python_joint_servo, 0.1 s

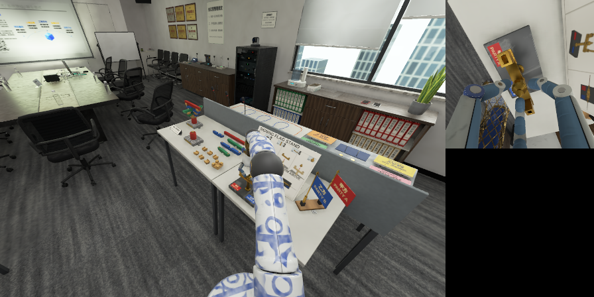R joints 17 57 -2 54 0 69 96, 644 -192 135, -1 -2 -100, -40 -91 2, 35, tips 0 -25 146, 22 12 147, -22 13 147. Torso joints 537. Base. Camera 25 129 799, 79 -21 -58, -26 -97 0
arm.servo_j([0.296, 0.997, -0.028, 0.945, 0.000, 1.207, 1.676])
arm.gripper.move(0.035)
arm.move_thumb(0.000, -0.025, 0.146)
arm.move_index(0.022, 0.012, 0.147)
arm.move_middle(-0.022, 0.013, 0.147)
torso.move(0.537)
base.move(0.000, 0.000, 0.000)

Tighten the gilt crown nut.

arm.servo_j([0.332, 0.991, 0.056, 0.956, -0.083, 1.198, 1.227])
arm.gripper.move(0.036)
arm.move_thumb(0.000, -0.026, 0.146)
arm.move_index(0.023, 0.012, 0.147)
arm.move_middle(-0.022, 0.014, 0.147)
